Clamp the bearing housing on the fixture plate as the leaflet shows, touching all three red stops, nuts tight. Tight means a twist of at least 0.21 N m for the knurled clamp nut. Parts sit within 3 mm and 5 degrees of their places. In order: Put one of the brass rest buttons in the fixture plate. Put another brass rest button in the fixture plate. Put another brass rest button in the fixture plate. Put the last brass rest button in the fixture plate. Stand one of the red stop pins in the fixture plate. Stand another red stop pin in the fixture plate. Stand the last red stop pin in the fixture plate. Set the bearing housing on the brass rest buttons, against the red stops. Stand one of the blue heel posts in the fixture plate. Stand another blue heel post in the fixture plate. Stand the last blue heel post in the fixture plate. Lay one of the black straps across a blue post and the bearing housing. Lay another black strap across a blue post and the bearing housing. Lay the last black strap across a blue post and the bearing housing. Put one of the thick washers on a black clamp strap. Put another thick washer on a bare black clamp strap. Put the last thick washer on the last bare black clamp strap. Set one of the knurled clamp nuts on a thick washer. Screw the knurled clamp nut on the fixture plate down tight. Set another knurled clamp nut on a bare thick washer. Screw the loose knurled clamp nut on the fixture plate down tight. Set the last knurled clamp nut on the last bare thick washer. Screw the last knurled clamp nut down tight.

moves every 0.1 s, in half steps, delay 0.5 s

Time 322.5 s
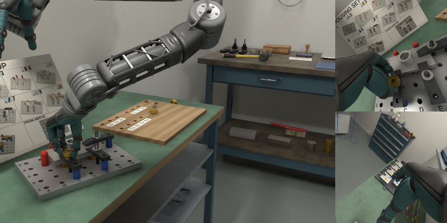C519 R428526416500600500478500403096t515488623i521606624m504606625r487607622e393518512 L436598455501600499586499449024t516472624i524431626m506436625r490457556e529520483

L500500500500500500500t499502500r500502505
L498498500500496500500t498502500m501498500r500501505
L500496500500490500500r500501505
L502498500500490500500i499499500r500501505
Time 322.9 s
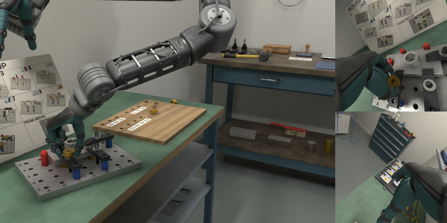C519 R429526417500600500478500403096t515488623i521606624m504606625r487607622e393518512 L437598455500600500594500466032t518476624i524429626m506430625r490457555e534522484

L500500500500486500500t499501500r500501505
L500502500500460500500r500501504e526514515
L500502502500434500500
L502502504498422500500
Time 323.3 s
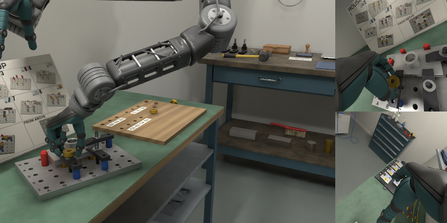C519 R429526417500600500478500403096t515488623i521606624m504606625r487607622e393518512 L437597455500600500595500468036t517478624i524427626m506427625r490458560e534522484

L498500502498420500500
L498500502500420502500e511546553
L498500502500414500500
L500502502498402500500
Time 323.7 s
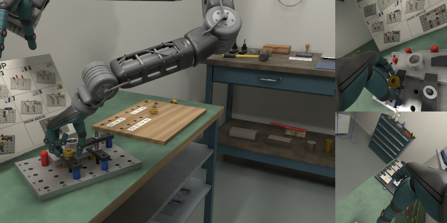C519 R429526417500600500478500403096t515488623i521606624m504606625r487607622e393518512 L437598455501600500599499489038t516479624i523426626m506427625r490459566e538523485

L498502500498394500500
L498502502498388498500
L500500502498406498500
L500500502498448498500
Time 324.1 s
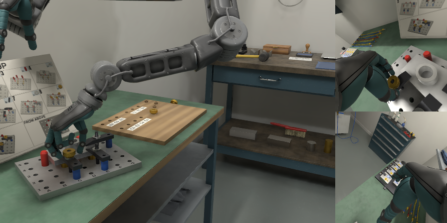C519 R429526417500600500478500403096t515488623i521606624m504606625r487607622e393518512 L437597456500600501590499545038t515479624i523426626m506427625r490460566e543530493

hold
hold
hold
hold
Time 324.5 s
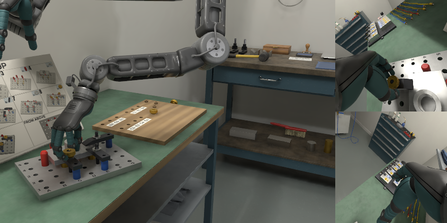C519 R429526417500600500478500402096t515488623i521606624m504606625r487607622e393518512 L437597456499600501528500596038t515479624i523426626m506427625r490460566e530542513

L498500500e501498492
L496500500t500496500i500506499m500505500
hold
Li500506500m500505500
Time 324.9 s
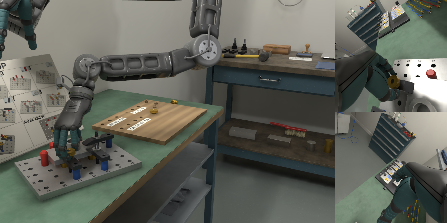C519 R429526417500600500478500402096t515488623i521606624m504606625r487607622e393518512 L437597455500600500521500598038t515479624i523426626m506427625r490460566e528543514

Lt499497500i500504500m500505500
Lt499497500i500504500m499500500
Li500499500m500499500
Lt500495499i500503499m500504498
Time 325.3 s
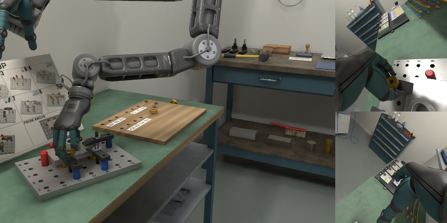C519 R429526417500600500478500403096t515488623i521606624m504606625r487607622e393518512 L437597455500600500522500598033t516478624i523429625m506429625r490460566e528542513

Lt502484496i499509498m500510497r500500497
Lt502483495i499511497
L500500500500510500500t502482495i498511497m500510497r500500497
L500500500500520500500t502480494i498511497m500511496r500500497
L500500500500526500500t502478493i498512497
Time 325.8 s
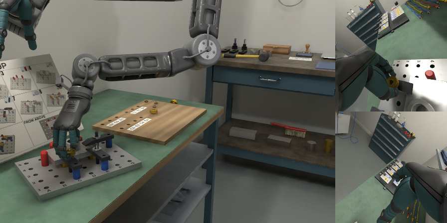C519 R429526417500600500478500403096t515488623i521606624m504606625r487607622e393518512 L437597455500600500521500598028t515474624i524432626m506431625r490460566e528542513

L500500500500528500500t501475491i498514496m499512495r500500497
L500500502500528500500t500472490i498515495m499513495r500499497
L500500502502528500500t499471489i498516495
L500500500502530502500i499516494m500513495r500499497
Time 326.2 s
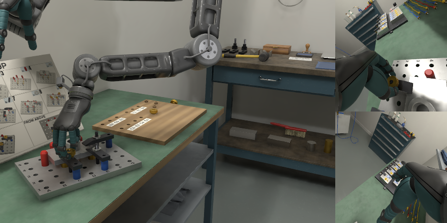C519 R429526417500600500478500402096t515488623i521606624m504606625r487607622e393518512 L437597455500600500526500597024t516473624i524434625m506433625r490460563e529542513

L500498500500528502500t497472489i499517494
L500498502500522500500
L498500502500516500500t495472489r500499499
L500498500500512500500
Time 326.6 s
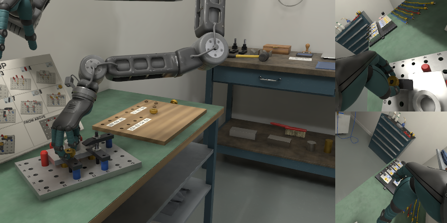C519 R429526417500600500478500402096t515488623i521606624m504606625r487607622e393518512 L437597455501600500546500589023t519472624i523434625m505435625r490459559e534541509

L500498500500510500500t494473489i497515495r500499499
L500498500500510500500
L500498500502510500500t493473489
L500498498502510500500
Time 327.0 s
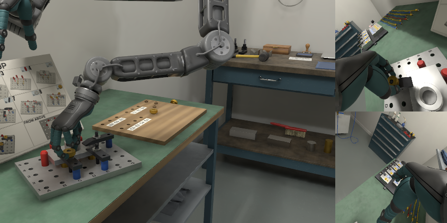C519 R429526417500600500478500403096t515488623i521606624m504606625r487607622e393518512 L437597456500600500559500581022t520472624i524434625m505435625r490458557e537540507

L502498498500510500500t492473489
L502498498500512500500
L502498498500512500500t491473489
L502498498500512500500
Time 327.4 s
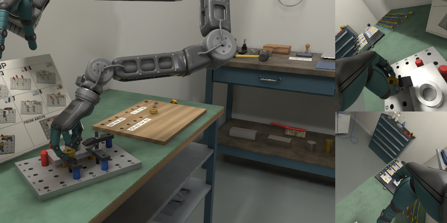C519 R429526417500600500478500403096t515488623i521606624m504606625r487607622e393518512 L437597456500600500564500577022t521471623i523434625m505435625r490457556e538539506

L502498498500510500500t490473489
L502498498500510500500
L502498498500512500500
L502498498500512500500t489473489i499515495
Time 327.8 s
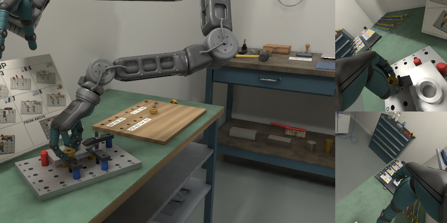C519 R429526417500600500478500403096t515488623i521606624m504606625r487607622e393518512 L437597456500600500570500571022t520471624i523434625m505435625r490457556e540538504

L502498498500510500500e506488485
L502498498500510500500
L501498496500512500500
L501498496500512500500t489473489i498513496m501514494
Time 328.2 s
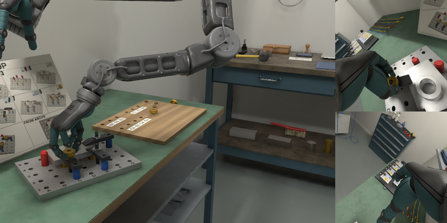C519 R429526417500600500478500403096t515488623i521606624m504606625r487607622e393518512 L437597456500600500574500567022t520471624i523434625m505434625r490457556e540537503

L501498496500512500500
L501498496500510500500
L501498496500510498500
L500500498500498500500
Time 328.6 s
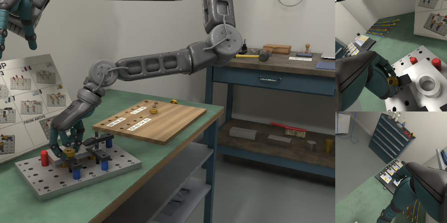C519 R429526417500600500478500402096t515488623i521606624m504606625r487607622e393518512 L437597456500600500579500562022t518471624i525436625m505434625r490457556e541535500

hold
hold
hold
hold
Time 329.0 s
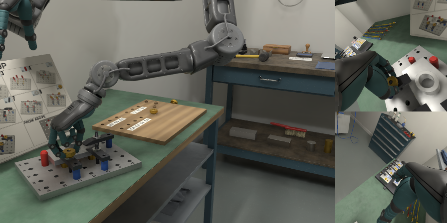C519 R429526417500600500478500403096t515488623i521606624m504606625r487607622e393518512 L437598456500600500583500556022t517472624i525436625m505434625r490457556e542534499

L502498498500494500500t494486495i499505498m501508497
L502498498500486500500t501500500i500500501m500501500
L502498498500486500500t500502500i500498500m500498500
L502498498500490500500t500504500i500496500m499496500
Lt499508500i500491500m500492500r500501502
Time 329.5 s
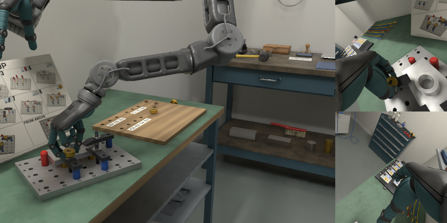C519 R429526417500600500478500403096t515488623i521606624m504606625r487607622e393518512 L436598456499600500581500558022t516472624i525437625m505433625r490457556e542535499

Lt498508500i499490500r500502506
L500498502500502498500t499505500i499493500m501497500r500503507
L498498502500504500500t499501500i499498500r500502506
L498496500500506500500r500500505
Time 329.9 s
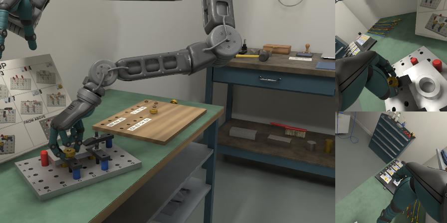C519 R429526417500600500478500403096t515488623i521606624m504606625r487607622e393518512 L437597456499600500576501565026t517474624i525435625m506431626r490457556e541536501

L500494500500508500500
L502482502500512500500
L505472511500514500500r500500501
L517462536496514500500
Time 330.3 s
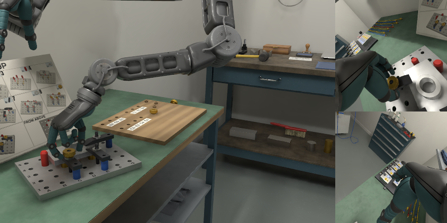C519 R429526417500600500478500402096t515488623i521606624m504606625r487607622e393518512 L437597456500600500576500565042t515482624i524425625m506425626r490460562e541536502

L528460565492514503500t500502500i500498500m500498500
L541476588491516505500
L546492597489516505500
L549504603488518503500e574498545
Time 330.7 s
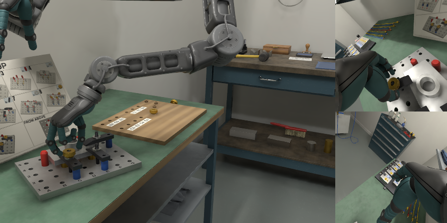C519 R429526417500600500478500403096t515488623i521606624m504606625r487607622e393518512 L437593457500600500581501559041t515481624i524426625m506425625r490459566e543534499

L547508605488518503500e572494546
L549508603486518504500e569492550
L547508605486518504500
L547508605486518502500
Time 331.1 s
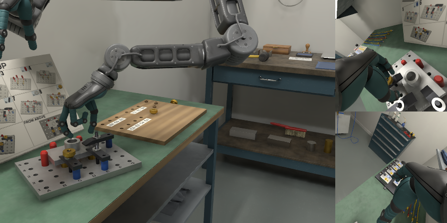C519 R429526417500600500478500402096t515488623i521606624m504606625r487607622e393518512 L443588470497600494586506551044t515483624i524424625m506424626r490460566e553535503

L547508603486518502500
L549506603486518502500
L549506605486520502500
L549508605486518500500e549474552
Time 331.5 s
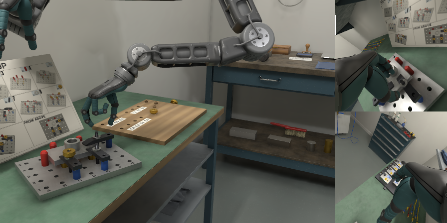C519 R429526417500600500478500402096t515488623i521606624m504606625r487607622e393518512 L454589491492599485591513539044t515483624i524424625m506423626r490460566e568534514

L549508605486518500500e545472551
L549508605486518500500e541470553
L549508605486518500500e539468554
L547506603484518500500e534468550
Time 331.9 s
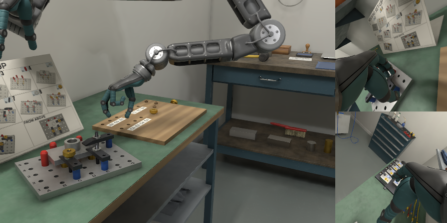C519 R429526417500600500478500402096t515488623i521606624m504606625r487607622e393518512 L463590513488596476595518525044t515483624i524424625m506423626r490460566e581531526

L547506603484518500500e530470547
L549508603484516500500e525470541
L551508605484516498500
L549506603484516498500
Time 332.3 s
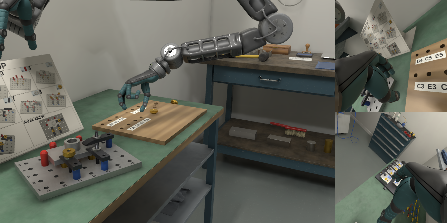C519 R429526417500600500478500402096t515488623i521606624m504606625r487607622e393518512 L474591534484593468597520511044t515483624i524424625m506423626r490460566e591525538

L549506603484516498500
L549506603484516498500
L549506601484516498500
L547506601483516496500
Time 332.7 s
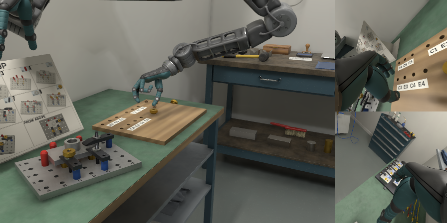C519 R429526417500600500478500402096t515488623i521606624m504606625r487607622e393518512 L483592555480589459598521497044t515483624i524424625m506423626r490460566e597519548

L549508601483516496500
L549506603481516496500
L549506601481514496500
L547506603483514496500
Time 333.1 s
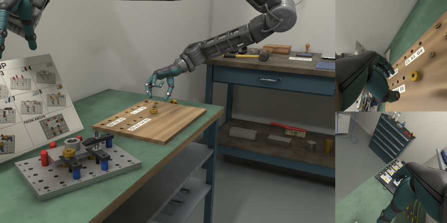C519 R429526417500600500478500403096t515488623i521606624m504606625r487607622e393518512 L494593576476584451597518484044t515483624i524424625m506423626r490460566e599515554

L549508601483514496500
L551508601483514494500
L546512595483512494500
L530532567485512494500
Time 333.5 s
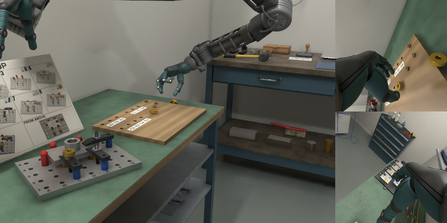C519 R429526417500600500478500403096t515488623i521606624m504606625r487607622e393518512 L504595597472578443595513471044t515483624i524424625m506423626r490460566e598514561

L514552531487510496500
L500552496492506497500
L494536483
L494518485
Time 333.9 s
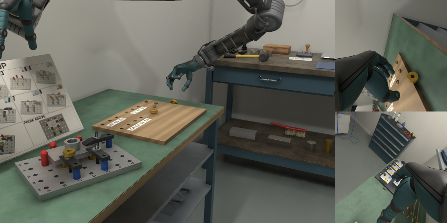C519 R429526417500600500478500402096t515488623i521606624m504606625r487607622e393518512 L515596621469570436592504460044t515483624i524424625m506423626r490460566e592516573

hold
hold
hold
L492508497
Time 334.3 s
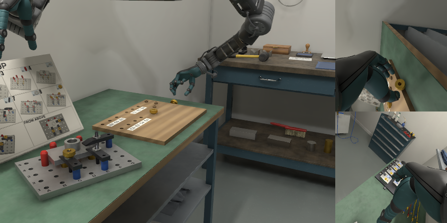C519 R429526417500600500478500403096t515488623i521606624m504606625r487607622e393518512 L516605624467566433590500456044t515483624i524424625m506423626r490460566e587520577

L481516492
L474522483
L475524479500498500500t500495500i500505500m500505500
L483522478
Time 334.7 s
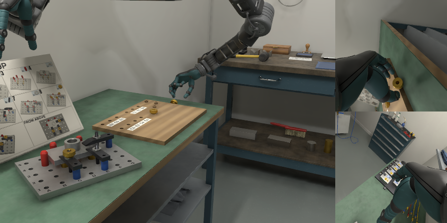C519 R429526417500600500478500403096t515488623i521606624m504606625r487607622e393518512 L515606622467567433590500456044t515483624i524424625m506423626r490460566e587521576

L490518483i500505500m500505500
Lt500496500i500505500m500505500
Li500505500m500505500
Lt500497500i500505500m500506500
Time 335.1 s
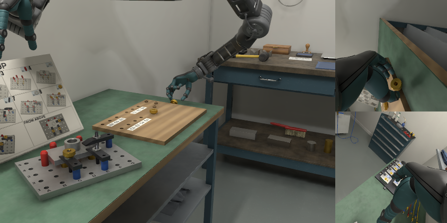C519 R429526417500600500478500403096t515488623i521606624m504606625r487607622e393518512 L511609620467567433590500456044t515483624i524424625m506423626r490460566e585522576

L500500500t500497500i500505500m500506500
Lt500497500i500505500m500506500
Lt500499500i499501500m500502499
Lt501492499i499502499m500503498r500500499
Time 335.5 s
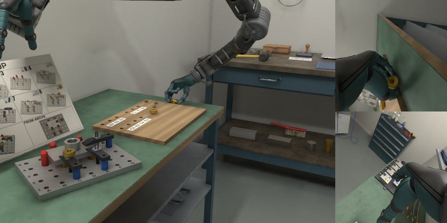C519 R429526417500600500478500403096t515488623i521606624m504606625r487607622e393518512 L509612617468567433590500456032t515477624i524431625m506430626r490460566e584524575

Lt501486497i499504498m500505497r500500497
L500498498t501485496i499506498m500506497
L498480496t501485496i499507498m500508497r500500497
L495462491502500500500i499508498r500500497
